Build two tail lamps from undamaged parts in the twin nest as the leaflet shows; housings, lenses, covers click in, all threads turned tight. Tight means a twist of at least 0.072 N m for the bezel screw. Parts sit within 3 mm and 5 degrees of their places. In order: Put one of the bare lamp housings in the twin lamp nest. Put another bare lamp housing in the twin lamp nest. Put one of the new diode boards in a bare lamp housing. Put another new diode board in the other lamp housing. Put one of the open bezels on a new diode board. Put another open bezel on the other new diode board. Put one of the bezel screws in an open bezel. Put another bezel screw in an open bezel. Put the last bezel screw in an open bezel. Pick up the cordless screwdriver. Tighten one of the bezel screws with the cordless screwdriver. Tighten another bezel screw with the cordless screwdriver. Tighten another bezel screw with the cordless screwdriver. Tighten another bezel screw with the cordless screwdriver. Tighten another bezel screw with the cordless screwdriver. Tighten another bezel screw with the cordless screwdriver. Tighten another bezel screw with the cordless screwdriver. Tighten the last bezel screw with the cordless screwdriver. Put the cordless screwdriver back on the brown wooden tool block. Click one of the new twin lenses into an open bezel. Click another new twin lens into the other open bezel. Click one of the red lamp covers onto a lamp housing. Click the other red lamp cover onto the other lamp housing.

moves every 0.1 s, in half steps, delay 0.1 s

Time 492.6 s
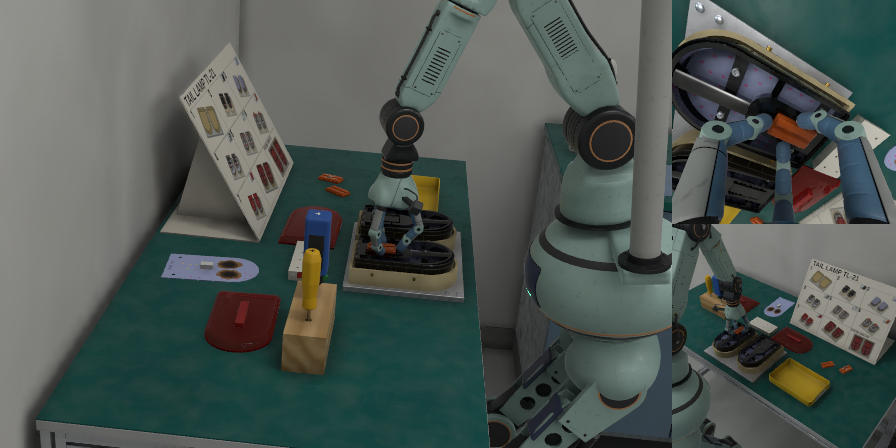C524 R537702680499600501401499511037t500475646i523513646m476513646e578563683

Rt500498500i501501500
Rt500497501i502501501
Rm499501501
hold
R500496500t500499500
R500488500t500499500
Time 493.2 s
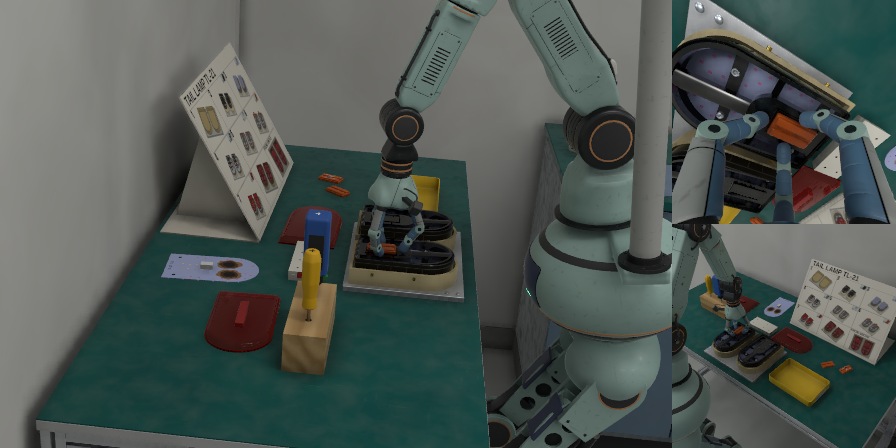C524 R537702680499600501401499511042t500471646i525514647m475514647e578562683

R500482500
R500484500i501500500
R500488500
hold
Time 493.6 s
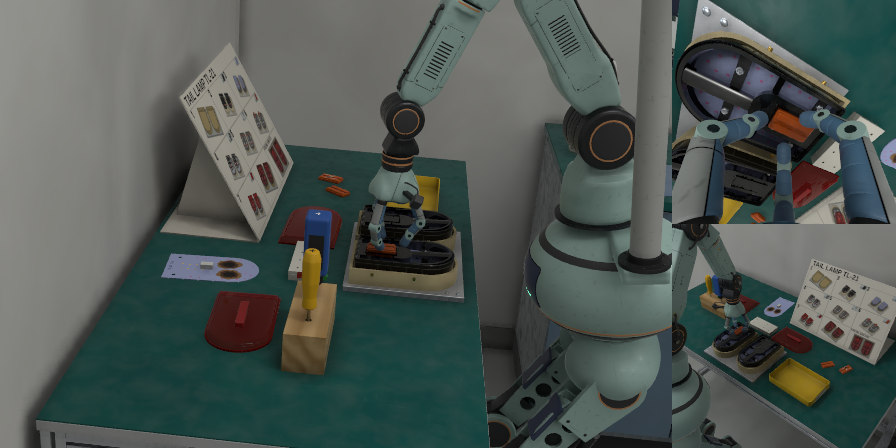C524 R537699680499600501401499511043t500471646i525514647m475514647e581561684

hold
hold
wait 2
R489500502
R476498504
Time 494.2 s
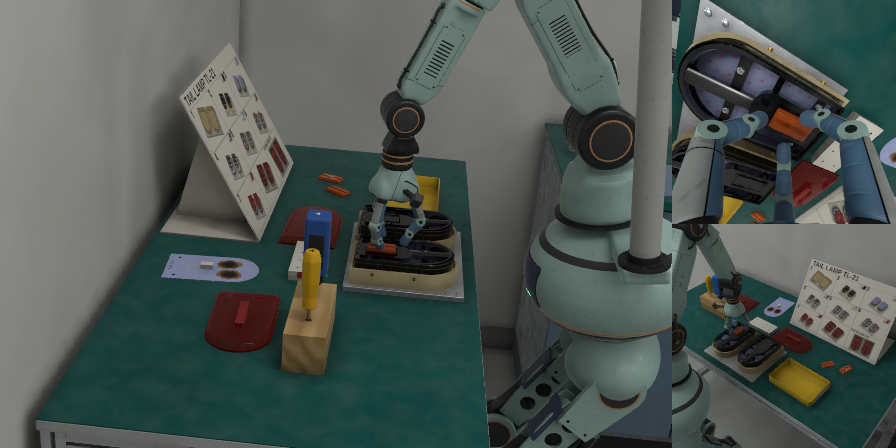C524 R536699680499600501401499511043t500471646i526515647m475514647e581561684

R465498506498500499500
R458500506
R463500505
R477502502
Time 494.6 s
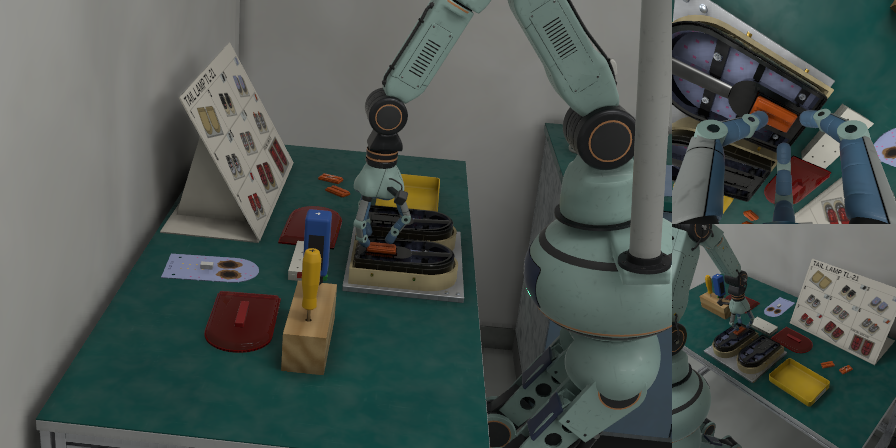C524 R528698681500600500401500511043t500471646i526515647m475514647e577563684

R488506500
R496512499
R499516502
R499518502
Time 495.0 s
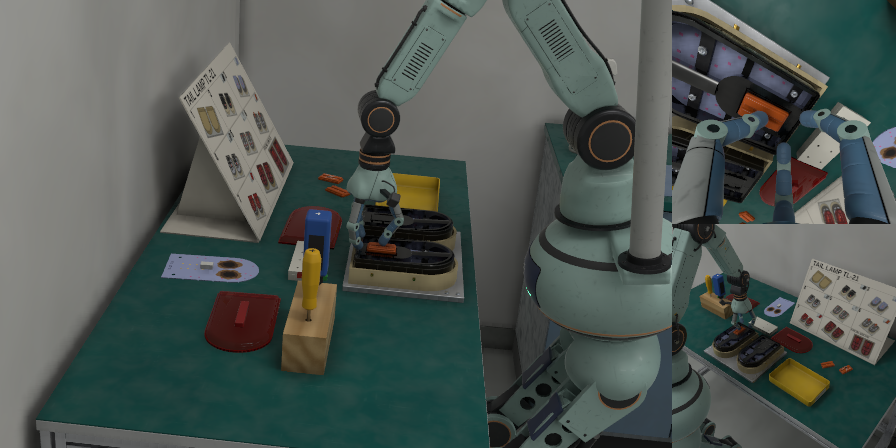C524 R527700681500600500401500511043t500471646i526515647m475514647e575565684

R500522500500500500500
R499526502
R497524501t500498502
hold
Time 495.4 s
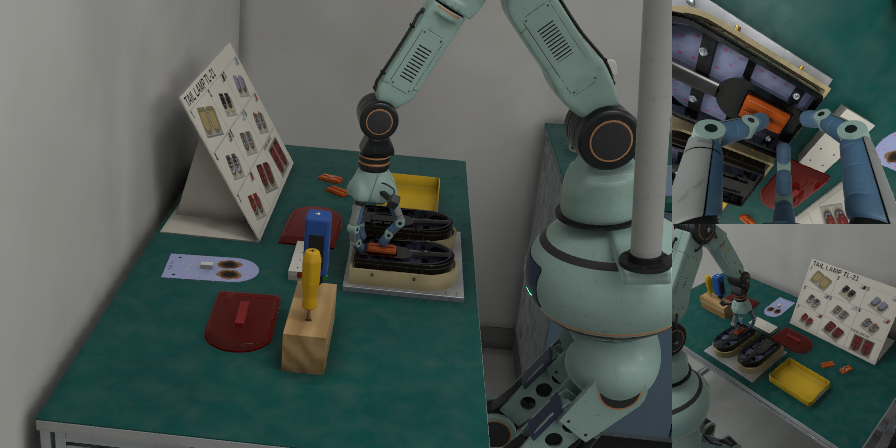C524 R527701681502600500401502511042t500473644i526515647m475514647e574566684

Rt500497504
Rt500496504
R496520502t500493505i502501500m498502500
R494510501t500492505
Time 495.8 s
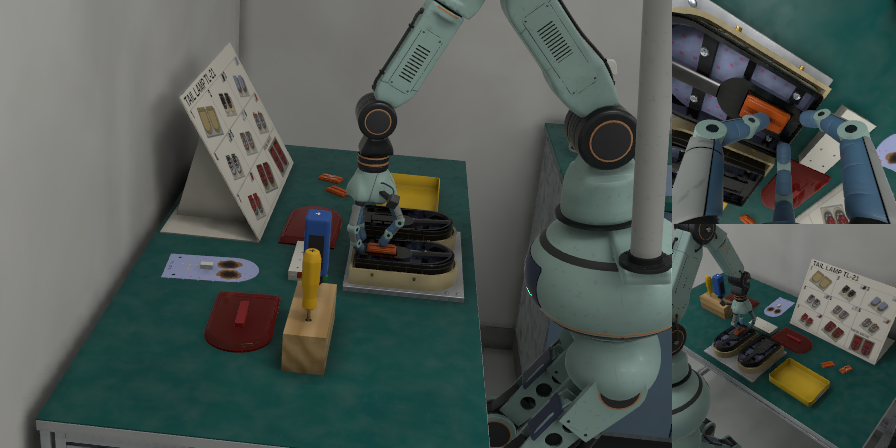C524 R527701681503600500401503511042t500472645i526515647m474515647e574566684

R495496504501502506500t500491504
R498472518501504506500t500492503i501501500
R499450538499506504500t500494501
R496456569501512503500t500501499
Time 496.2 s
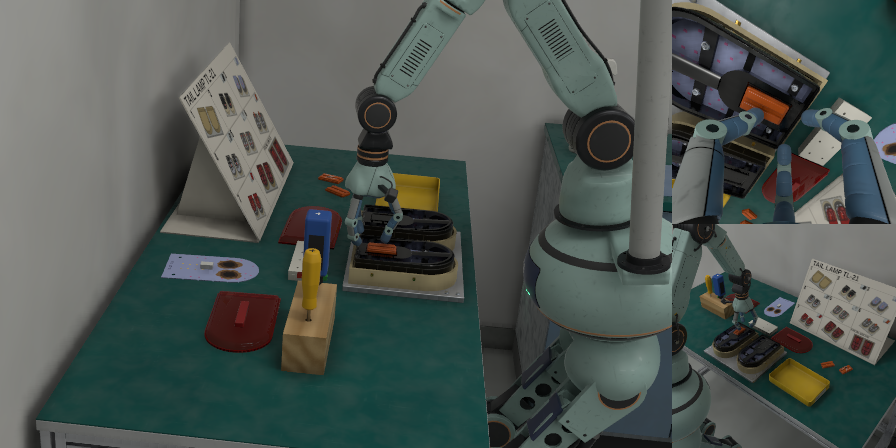C524 R526695685501600500401501514051t500464649i528516647m473516647e578563686

R491480594502516501500t500504498
R489498605500518500500t500504498
R488506607500520500500
R489510608503520499500t500501499
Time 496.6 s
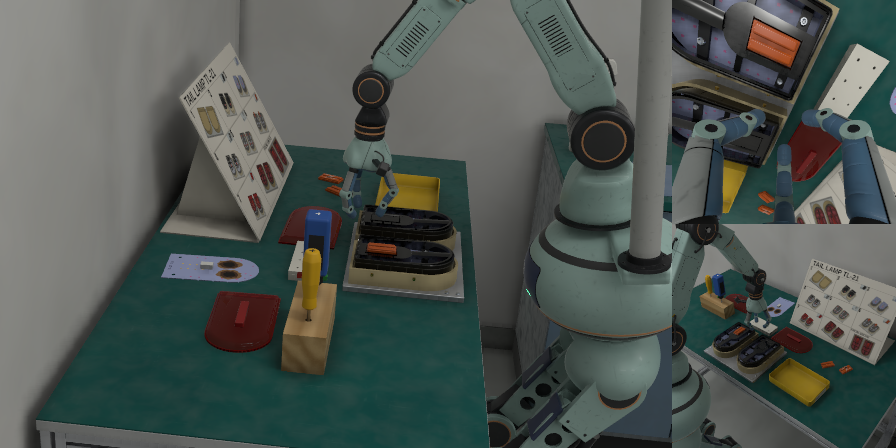C524 R524693707500600499404500527048t500468647i528516647m473516647e578563695

R492512607503520499500
R490514606502520501500
R489514608502518501500
R490512606500518500500
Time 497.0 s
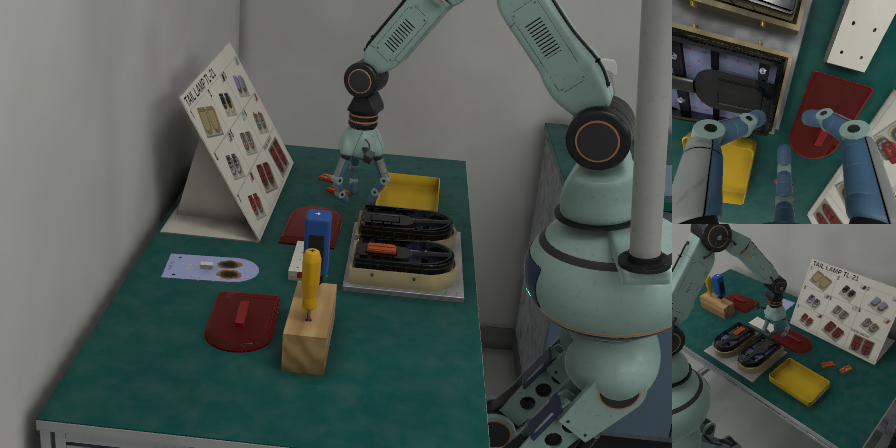C524 R522696730500600499409500541048t500468646i528516647m473516647e575568706

R490512606501520498500
R490514606503520499500
R489514608502520501500
R490514606502518501500
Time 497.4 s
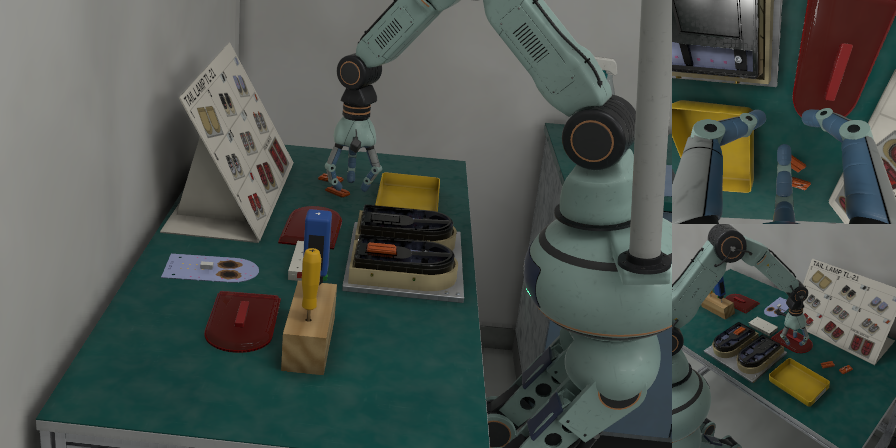C524 R519698754500600499416501554048t500468646i528516647m473516647e571576718

R492516604502518501500
R490520603502518501500
R489526601502518501500
R491532583502516501500
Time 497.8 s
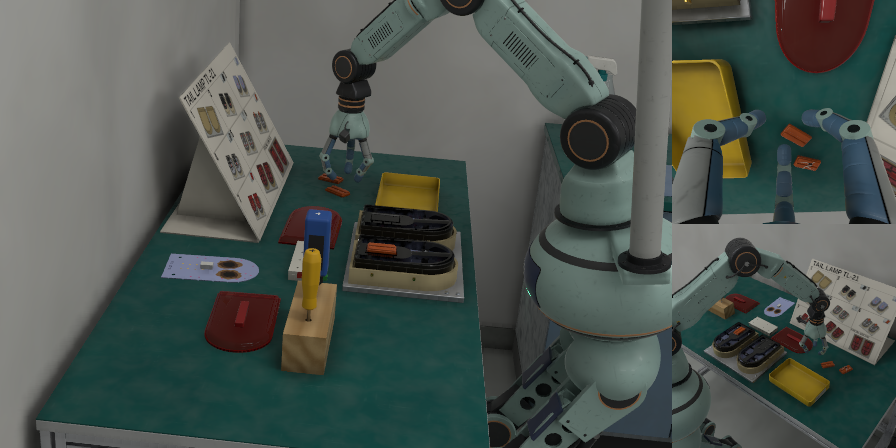C524 R517703776500600499424501565048t500468646i528516647m473516647e569587730

R494534561502512501500
R497530534
R500522512
R501512503
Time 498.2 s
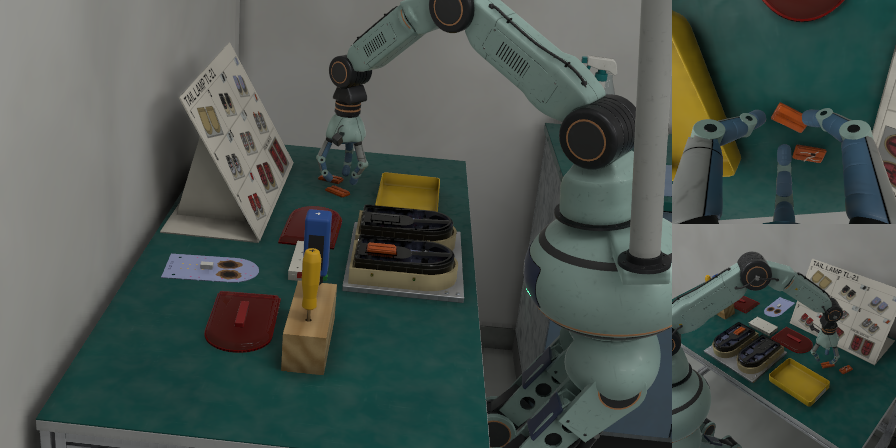C524 R517709785500600499428500569048t500468646i528516647m473516647e567595736

R500504500
hold
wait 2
R500508500
R500518500
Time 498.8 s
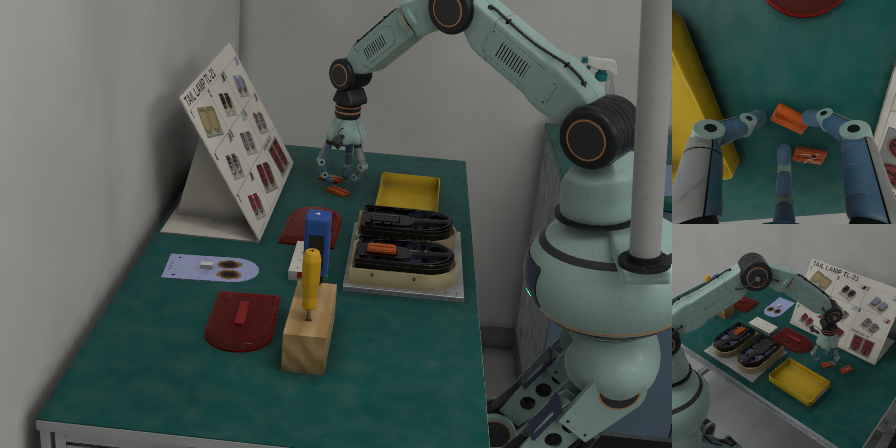C524 R517710785500600500428500569048t500468646i528516647m473516647e567596736

R500528500
R500532500501498498500
R500526500
R500518500500500500500
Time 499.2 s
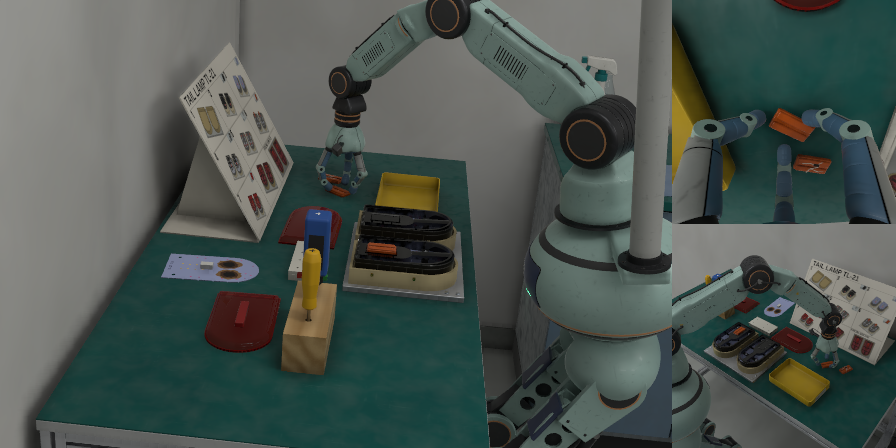C524 R517716785501600500427500569048t500468646i528516647m473516647e565599737

R500508500
hold
R500502500
hold
Rt500506500i495497500m505497500
Rt500512500i490494500m510494500
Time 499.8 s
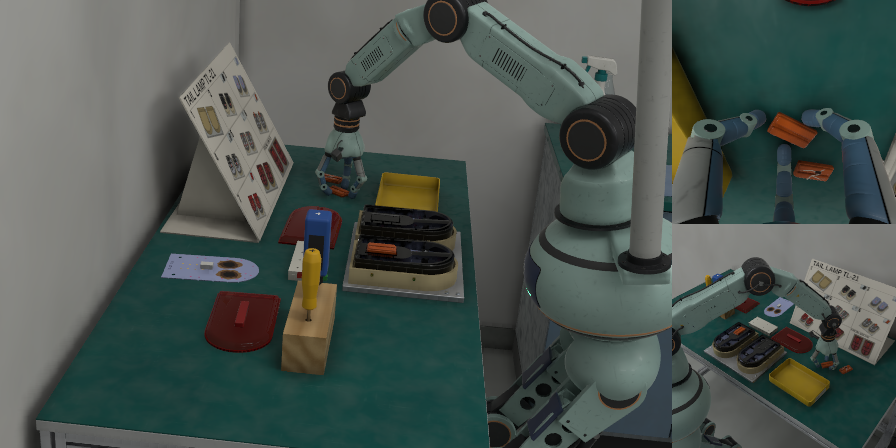C524 R517717785500600500427500569048t500468646i528516647m473516647e565600738

Rt500512500i489494500m510494500
Rt500502499i496498499m504497499
Rt500504497i492496496m508495496
Rt500508496i488493494m513493494
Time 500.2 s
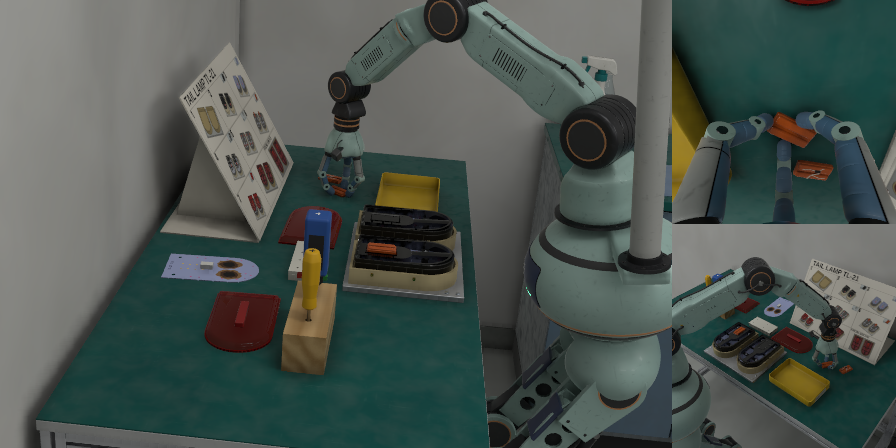C524 R517717785500600500427500569033t500476647i522512647m478512647e565600738

R500500500
R500488500
R501474496500498500500
R509458475500492500500i488495495
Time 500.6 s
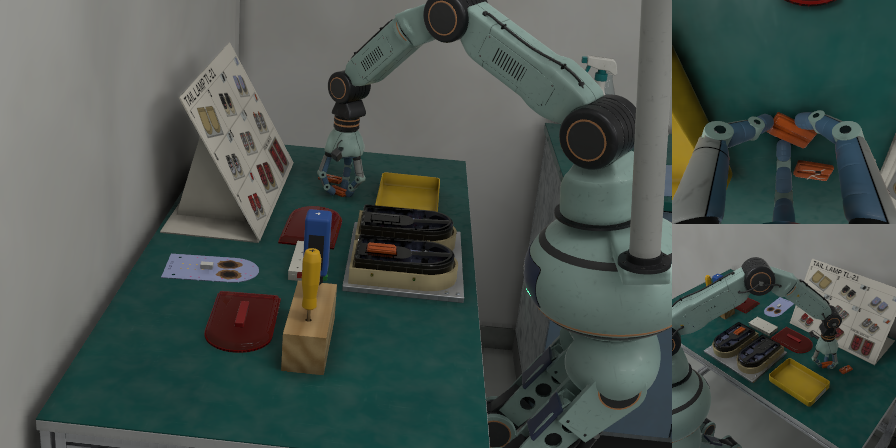C524 R517715785500600500427500569030t500478646i521511646m480511646e566598737

R518446450500486500500
R527448427500480500500
R532458411498476499500
R535466403498474499500
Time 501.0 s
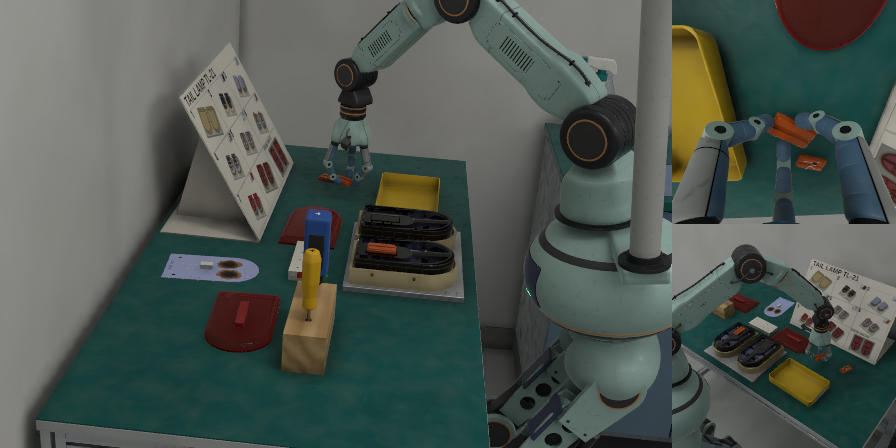C524 R521705773500600500420500559030t500478646i521511646m480511646e570583727

R536470401498474499500
R537474400498472499500
R537474400498472499500
R536476401499472497500
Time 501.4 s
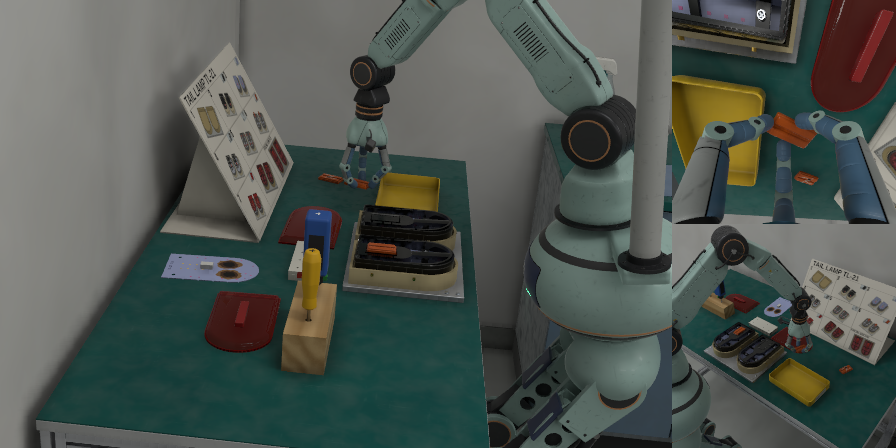C524 R529699751500600500409499542030t500478646i521511646m480511646e577570714

R536478401499472497500
R536482401498472499500
R534490405498474499500
R528506420498478499500
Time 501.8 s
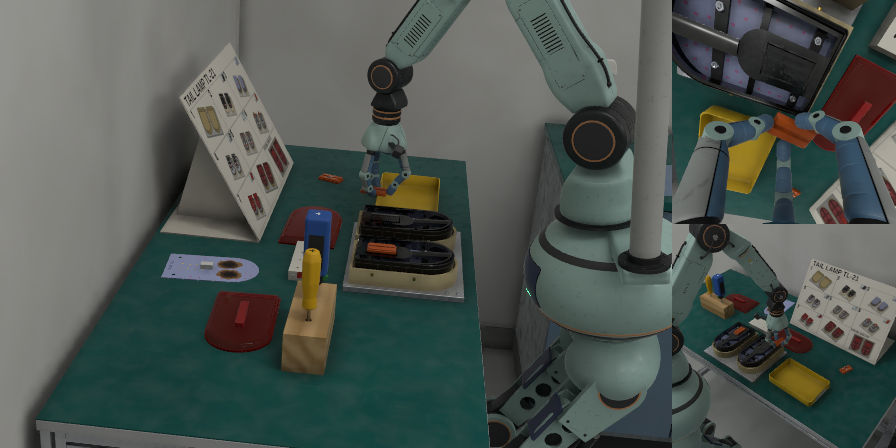C524 R537694730500600501402500522030t500478646i521511646m480511646e584561703

R522520440498484499500
R512524467498492499500
R503520488
R499514497
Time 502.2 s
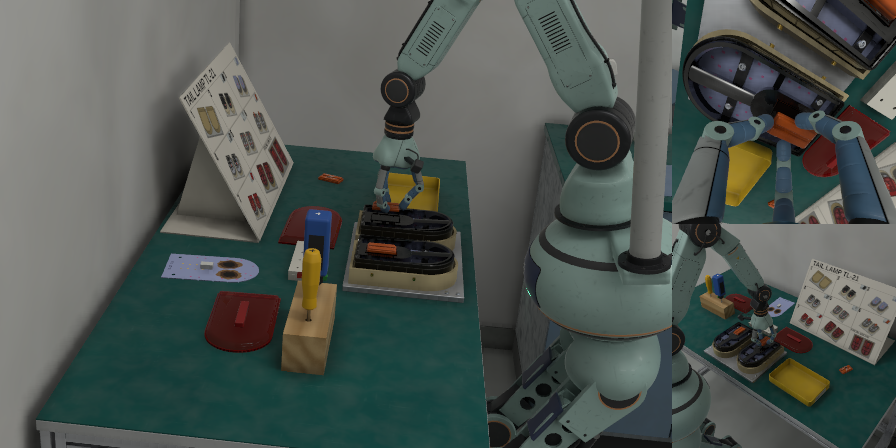C524 R541698719501600500401501512030t500478646i521511646m480511646e582561700

hold
hold
hold
hold
R499506502
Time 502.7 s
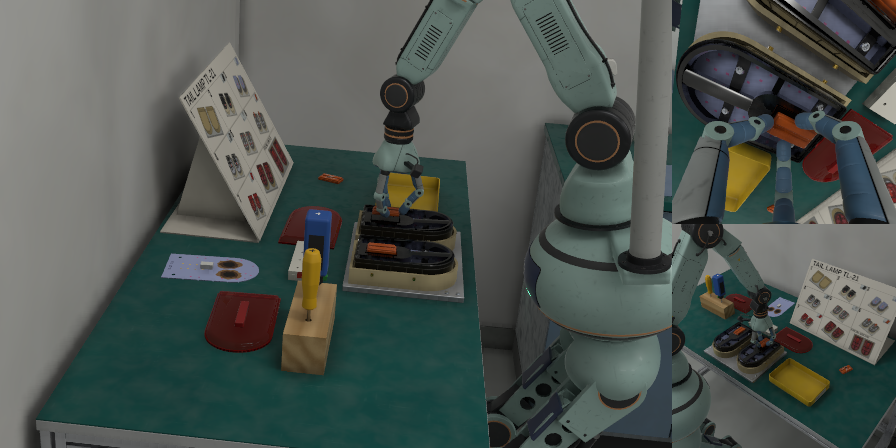C524 R541699719501600500401501512030t500478646i521511646m480511646e582562700

R499512502502500501500
R500514500
R500512500
Rm513495494
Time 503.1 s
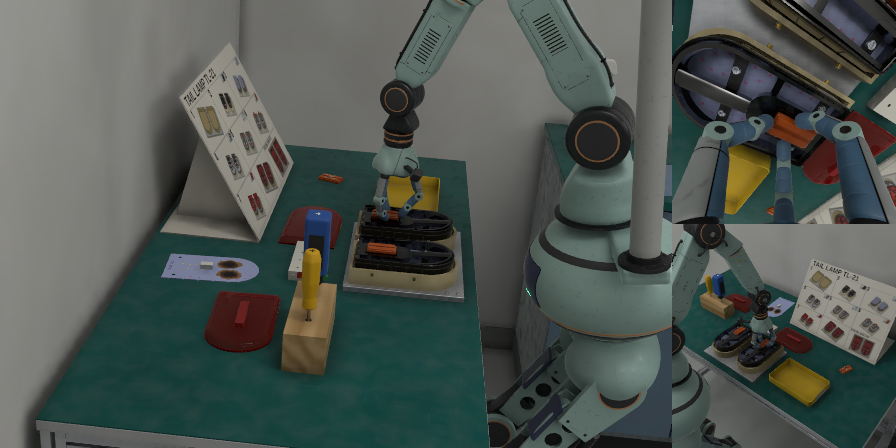C524 R541702719500600501401500512030t500478646i521511646m480511646e580563701

R500502500
hold
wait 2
Rt500504499i494497498m506497498
Rt500499500i499500500m501500500
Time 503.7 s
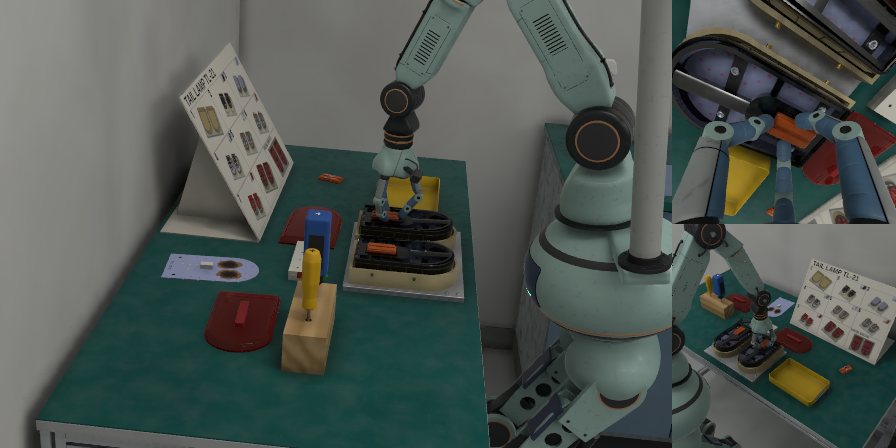C524 R541702719500600501401500512030t500478646i521511646m480511646e580563701

Rt500498500i502501500m498501500
Rt500496500i504502500m497502500
Rm497502500
R500502500
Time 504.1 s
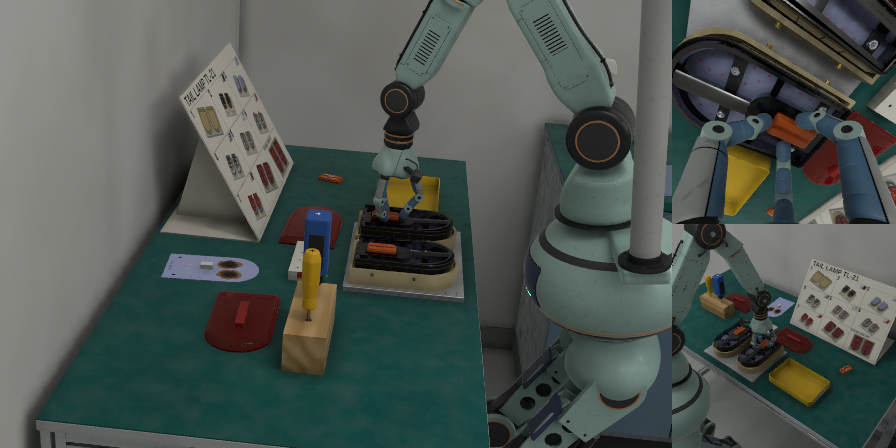C524 R541702719500600501401500512035t500475646i522512645m477513646e580563701

Rt500499500
Rt500498500i501501501m499501500
Ri501502501
Rt500498500m499501500
R500496500
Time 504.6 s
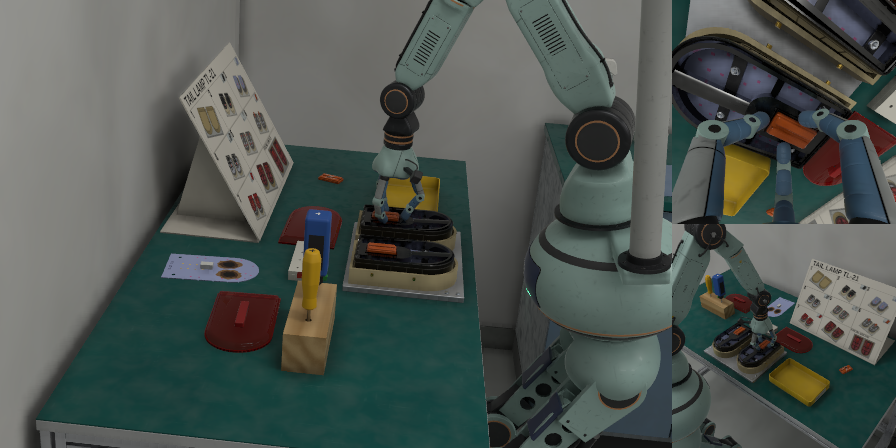C524 R541702719500600501401500512041t500472646i525514647m475514646e580563701

R500488500
R500484500
R500484500
R500490500
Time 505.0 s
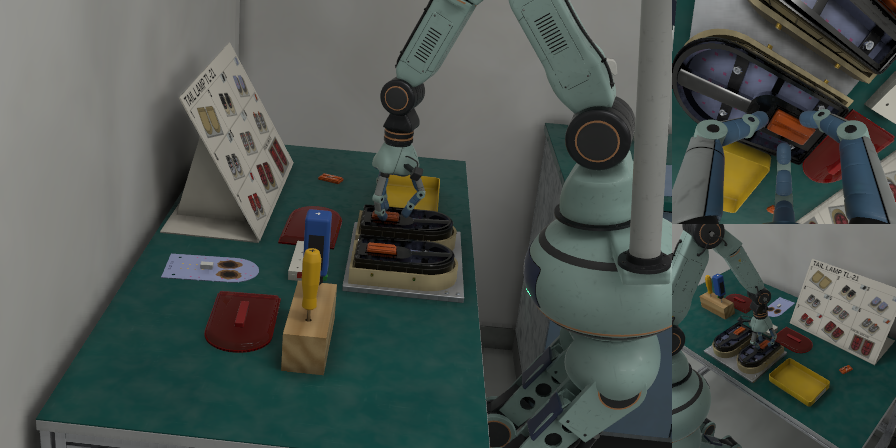C524 R541700719500600501401500512042t500471646i525515647m475515646e582562700

R500494500
hold
hold
hold
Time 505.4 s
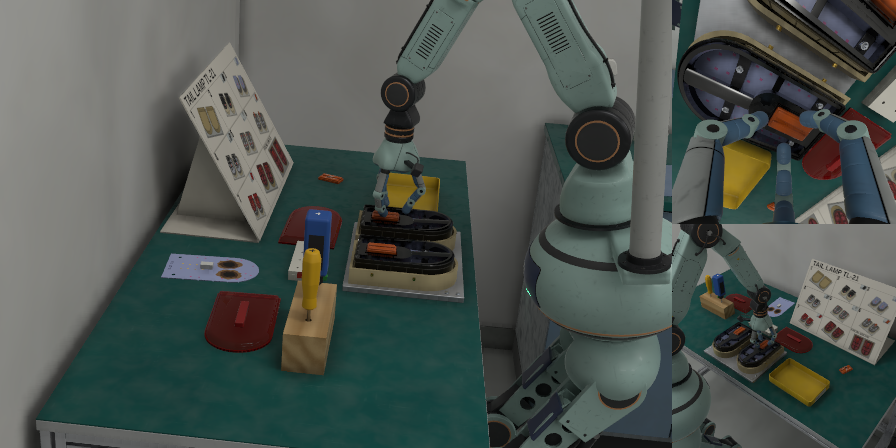C524 R541698719500600501401500512042t500471646i525515647m475515646e582561700

hold
R489500502
R479500503
R466500504498498499500
R459500504
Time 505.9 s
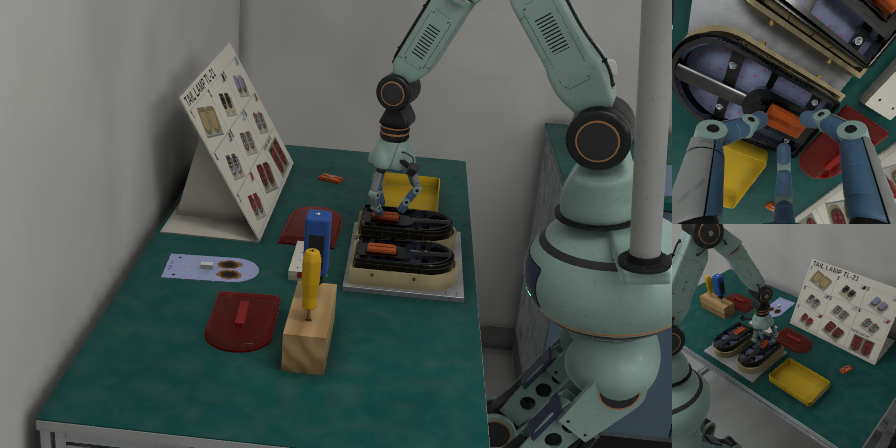C524 R536698720500600500401500512042t500471646i525515647m475515646e580563701

R466500504
R476502504
R487508501
R496512499
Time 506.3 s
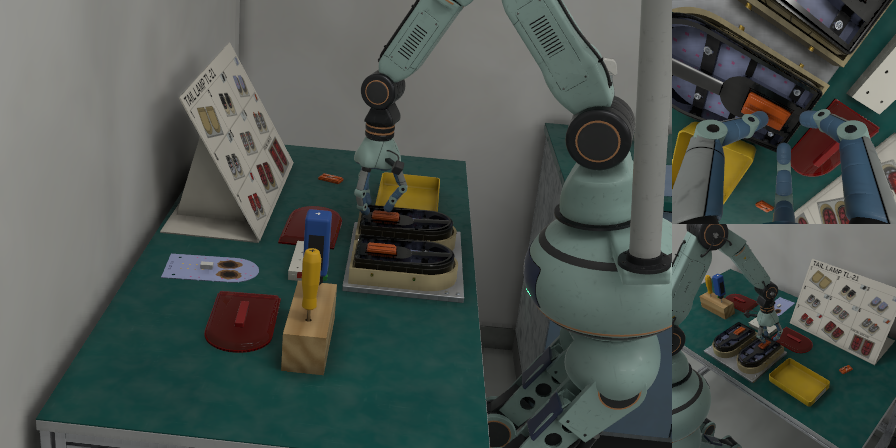C524 R531699720501600500401501511042t500471646i525515647m475515646e577565701

R500516500
R500518500
R500522500t500499501
R497526501t500498502
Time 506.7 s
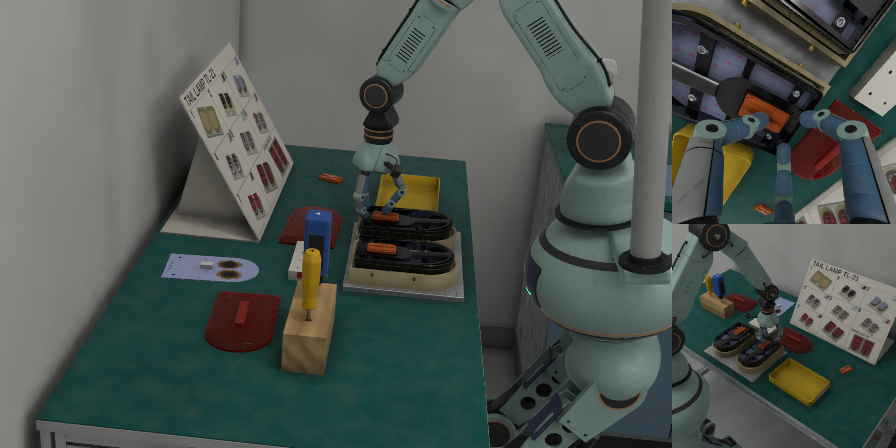C524 R531701720502600500401502511041t500473644i525515647m475515646e576566702

R497524501t500497503
Rt500496504
Rt500495504
Rt500494505
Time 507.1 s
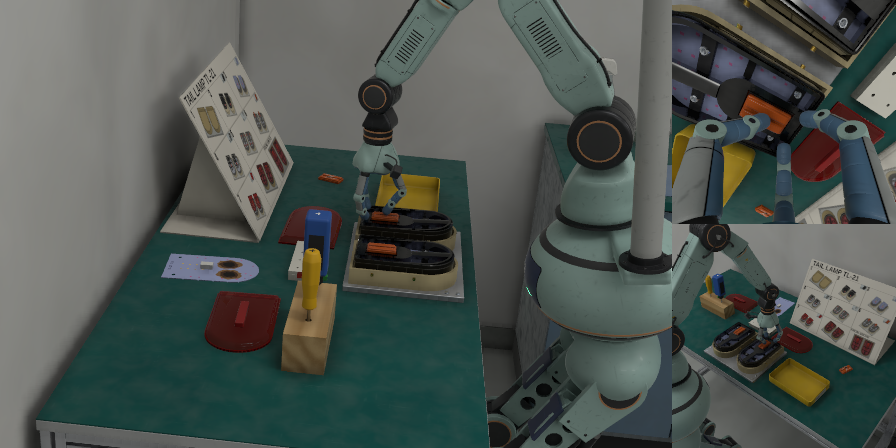C524 R531701720503600500401503511041t500474644i525515647m475515646e575567702

R497520501t500498504i497498500m503498500
R497510501t500500503
R494498501501496506500t500501500i494496498m506497498
R487480508501484506500t500512495i481489491m518490491
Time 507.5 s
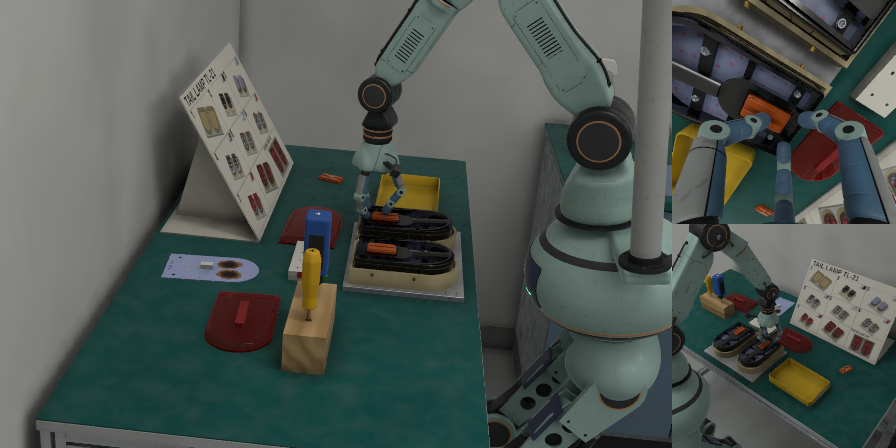C524 R531700720502600500401502510036t500473647i522513646m477513646e576566702

R477466516499470504500t500501500i500501500m500500501
R470474524499454502500i504503502m496502502
R461492530499442502500
R458504532499436502500
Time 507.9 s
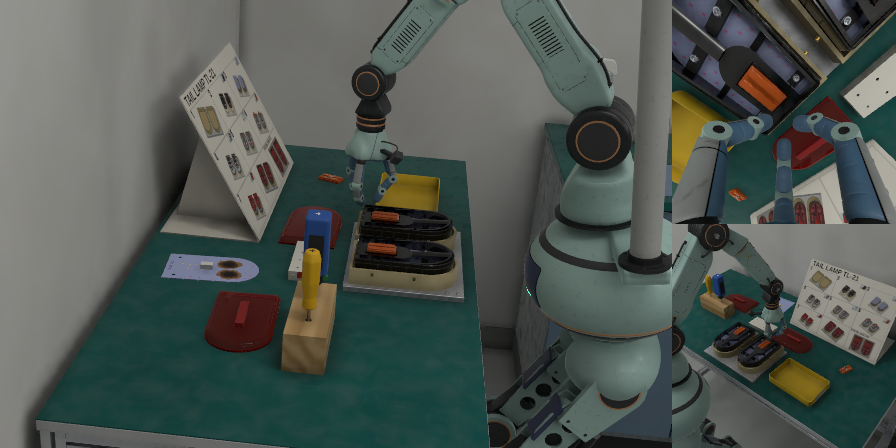C524 R524695725501600500402501478033t500475646i520512646m479512646e576566703

R458508532500436500500
R458510532502436501500
R458510532502436501500i501500500
R458512532500436500500
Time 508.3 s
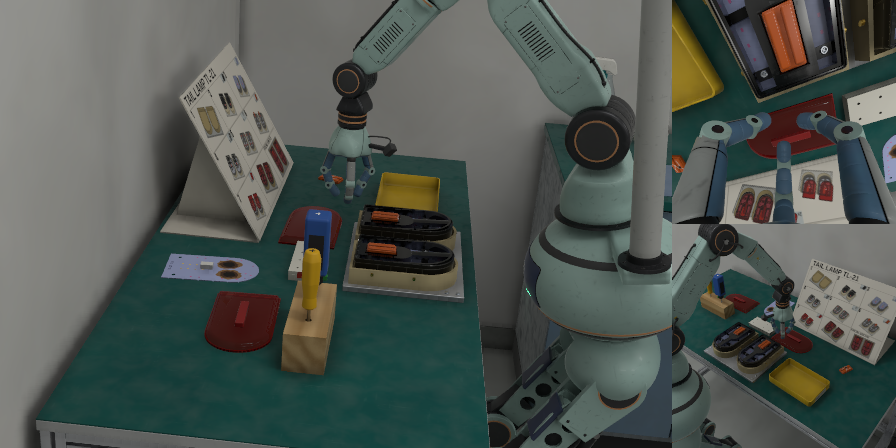C524 R515697732501600500424500435035t500474647i522513646m478513646e570572707

R458512532500436500500
R458514532501436503500
R461516530501440503500
R465518528500446500500
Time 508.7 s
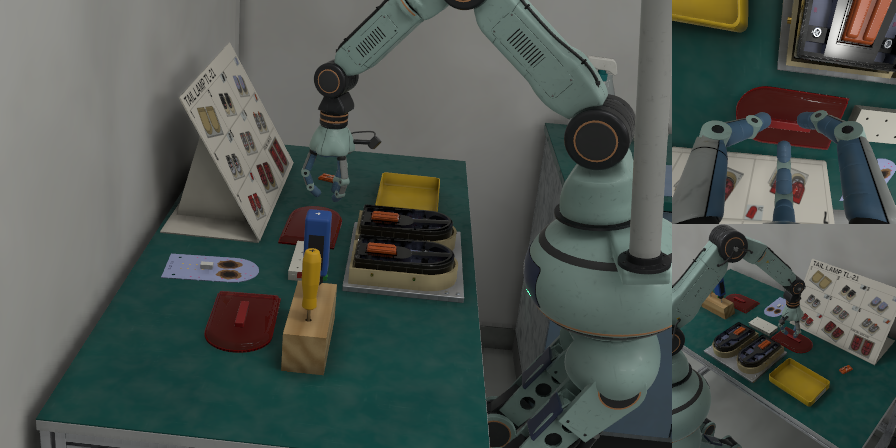C524 R506700739500600500462500408036t500474647i523513646m478513646e564580711

R471518522500456500500
R481518514502470501500
R491514506502486501500
R496510502499494502500
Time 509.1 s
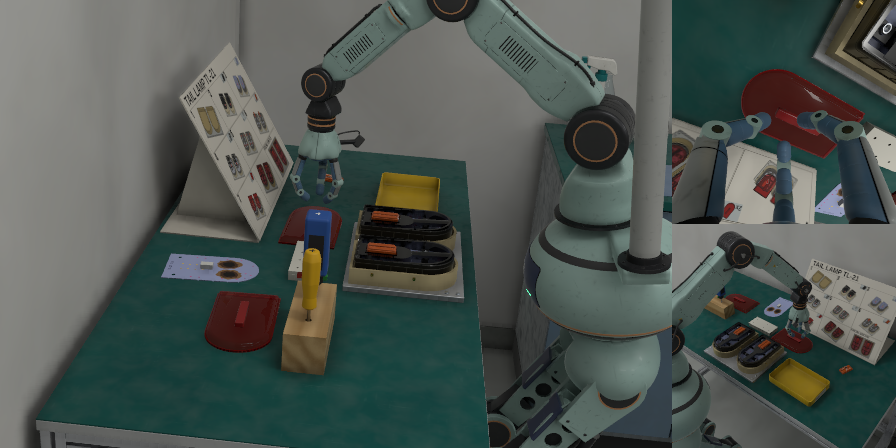C524 R502704742501600500485500401036t500474647i523513646m478513646e561585713

hold
R499502502502500501500
hold
R500500500500500500500
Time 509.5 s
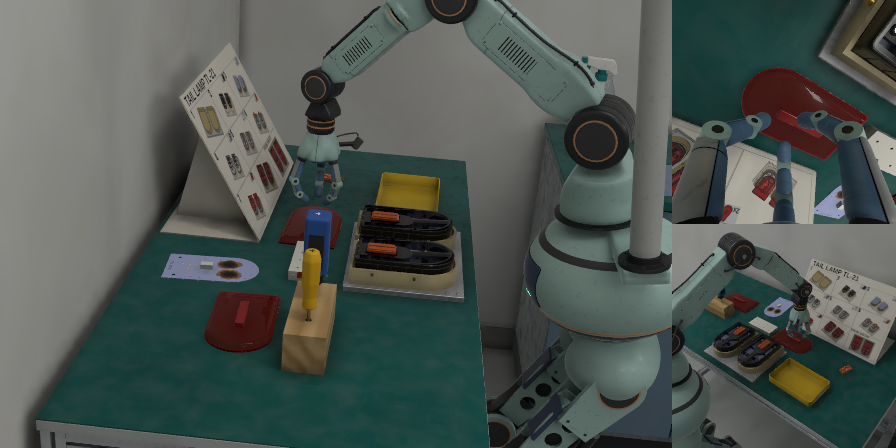C524 R501705742500600500486500401036t500474647i523513646m478513646e561585713

hold
R500500500
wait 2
R500508500
R499520502
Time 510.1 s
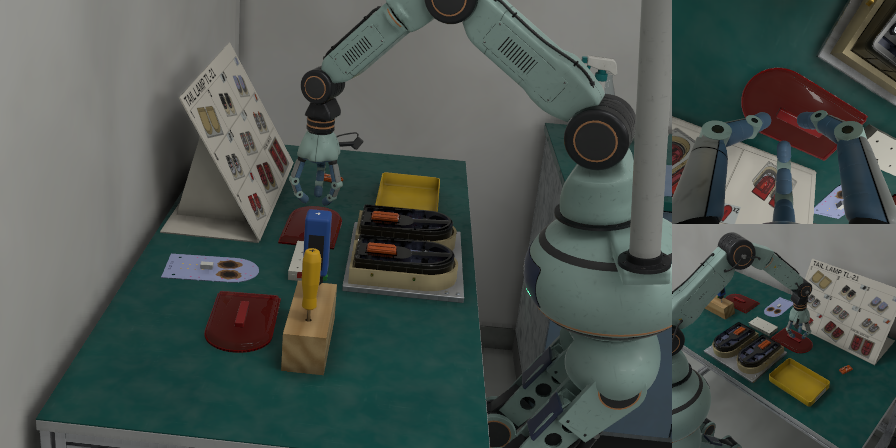C524 R501705742500600500486500401036t500474647i523513646m478513646e560586713

R501532503
R502538501
R500532500
R500518500
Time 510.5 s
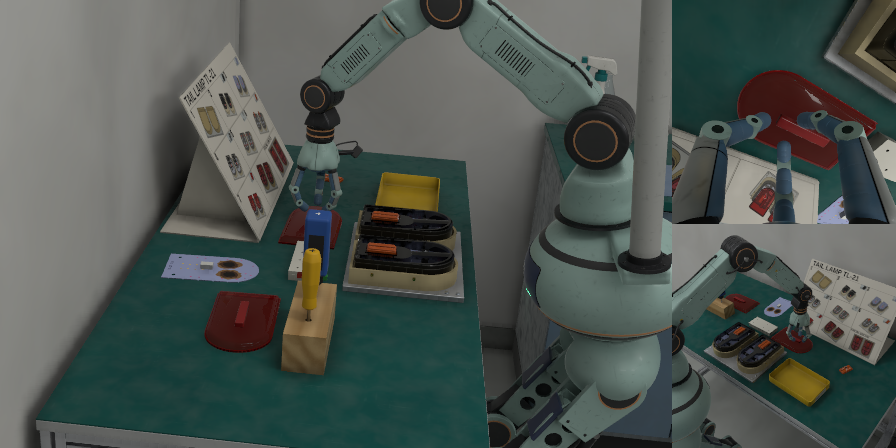C524 R501712743500600500486500401036t500474647i523513646m478513646e558590715

R500510500
hold
hold
Rt500505500i496498500m504498500
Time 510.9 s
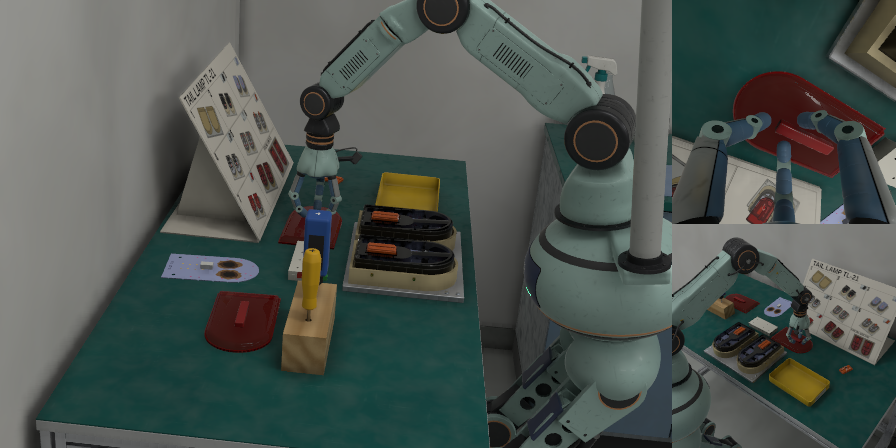C524 R501713743500600500486500401036t500474647i523513646m478513646e558590715

hold
hold
Rt500505500i496498500m504498500
Rt500505500i496498500
Rt500506500i496498500m504498500
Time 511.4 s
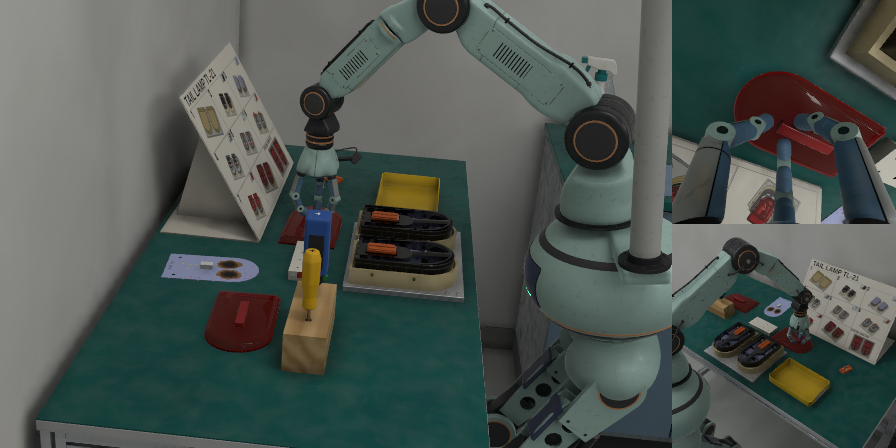C524 R501713743500600500486500401026t500479647i518511647m482510646e558590715

Rt500506499i496497500m504498500
Rt500506499i496497500m504498500
Rt500506500i500499500m504498500
Rt500501499i498499499m501499499
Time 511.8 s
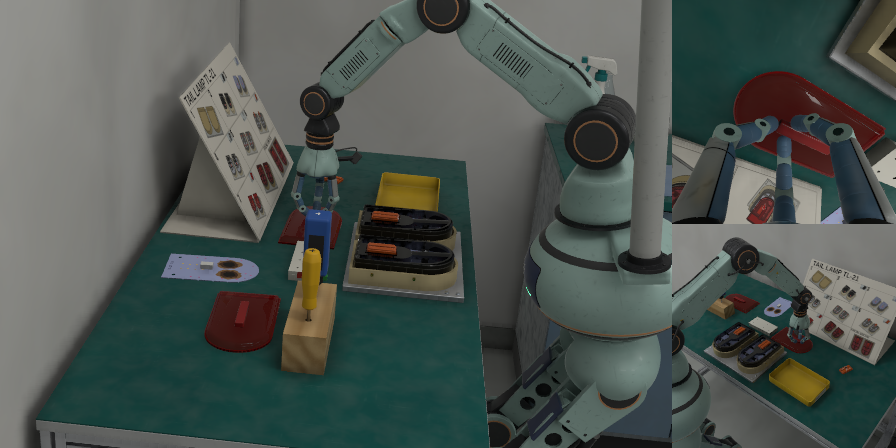C524 R501713743500600500486500401017t500485647i515508647m486508647e558590715

R500502500t500507496i490495495m509495495
Rt500512493i482490490m517491490
Rt500517491i478488486m521488486
Ri479489487m520489487
R500492500t500515492
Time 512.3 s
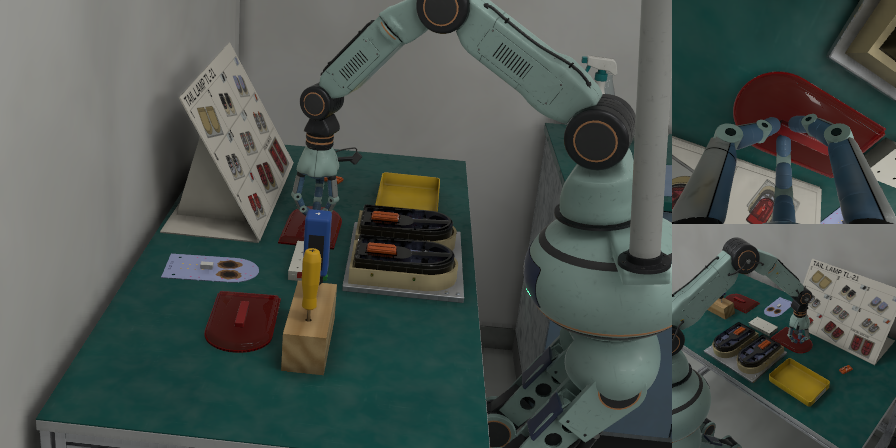C524 R501714743500600500486500401013t500487646i513507646m487507646e558590715

R500478500
R501456498500502500500
R505428496500508500500
R514414490500522500500
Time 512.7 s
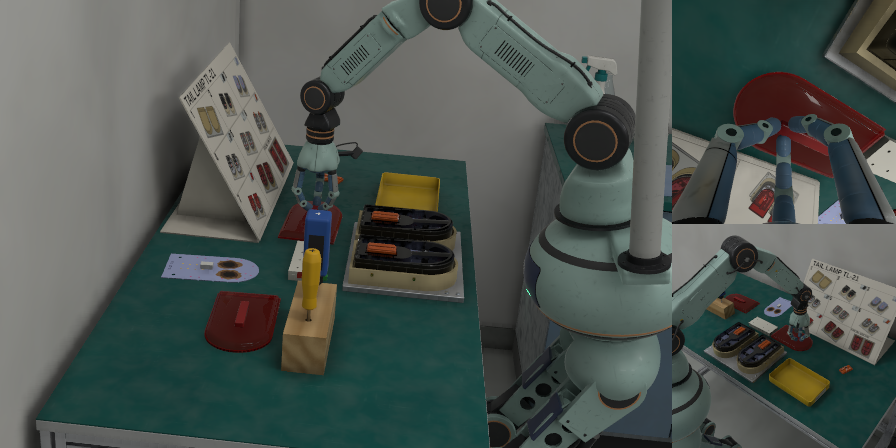C524 R501707742500600500484500401013t500487646i513507646m487507646e561585713

R526416479500542500500
R534438470500556500500
R540464469498562499500
R548482467498564499500
